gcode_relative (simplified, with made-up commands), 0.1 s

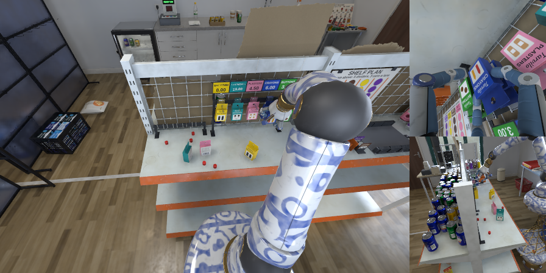R 583 -252 166, 50 -18 -85, 87 7 50, 55, tips 0 -34 141, 32 17 142, -31 16 141. Base. Camera 19 142 682, 68 -8 -73, -11 -99 0

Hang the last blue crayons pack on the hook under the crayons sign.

G91 G1 X0.0 Y0.0 Z0.0 A0.0 B0.0 C0.0 S72.4
M100 (thumb) 0.0 -1.1 1.0
M100 (index) 2.0 1.3 1.2
M100 (middle) -2.5 1.5 1.3
